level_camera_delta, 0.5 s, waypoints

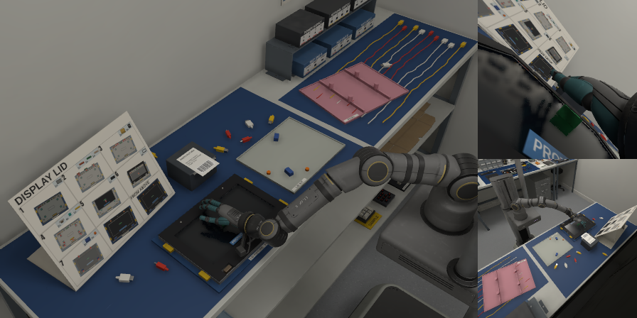R -70 1155 975, -48 80 36, -59 -60 54, 13, tips 58 73 73, 25 96 99, 5 102 105. Base. Camera 1169, 0 68 73, 100 0 0

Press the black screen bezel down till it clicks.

R500527501500500500499t500500500i500500500m500500500 B500500500
